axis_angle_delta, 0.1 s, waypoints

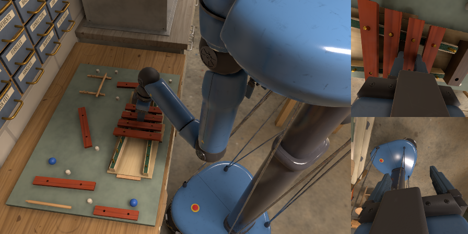R 195 -223 97, 0 0 -100, -7 -100 0, 94. L 390 261 74, 12 12 -98, 71 -70 0, 30. Base. Camera -205 588 930, 47 -40 -79, -61 -79 4

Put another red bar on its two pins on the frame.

right position: 0.0 0.0 0.0
left position: 0.0 0.0 -0.1; rotation: 0.06 0.10 -0.99 0.5; gripper: 3.4
base: 0.0 0.0 0.0
